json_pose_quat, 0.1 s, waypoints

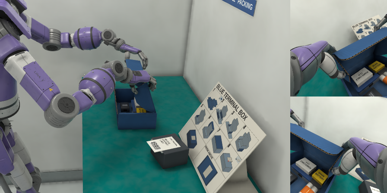R 556 -101 1021, 33 32 -89, 94 3 35, 52, tips 15 14 124, 21 82 125, 4 81 125, -12 81 122. L 605 129 1023, 18 -42 -89, -85 39 -35, 52, tips 16 -13 124, 21 -80 126, 4 -81 125, -12 -81 121. Base. Camera 97 -1344 1646, 32 84 -45, 94 -33 6
{"right": {"position": [0.556, -0.101, 1.021], "rotation": [0.014, 0.657, 0.717, 0.233], "gripper": 0.052, "thumb": [0.015, 0.014, 0.124], "index": [0.021, 0.082, 0.125], "middle": [0.004, 0.081, 0.125], "ring": [-0.012, 0.081, 0.122]}, "left": {"position": [0.605, 0.129, 1.023], "rotation": [0.033, 0.503, -0.832, 0.232], "gripper": 0.052, "thumb": [0.016, -0.013, 0.124], "index": [0.021, -0.080, 0.126], "middle": [0.004, -0.081, 0.125], "ring": [-0.012, -0.081, 0.121]}, "base": [0.000, 0.000, 0.000]}

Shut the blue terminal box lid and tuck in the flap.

{"right": {"position": [0.539, -0.097, 1.013], "rotation": [0.039, 0.643, 0.718, 0.263], "gripper": 0.051, "thumb": [0.018, 0.013, 0.125], "index": [0.021, 0.079, 0.125], "middle": [0.004, 0.079, 0.125]}, "left": {"position": [0.587, 0.132, 1.014], "rotation": [0.013, 0.488, -0.832, 0.264], "thumb": [0.017, -0.014, 0.124], "middle": [0.004, -0.081, 0.124]}, "base": [-0.001, 0.000, 0.000]}
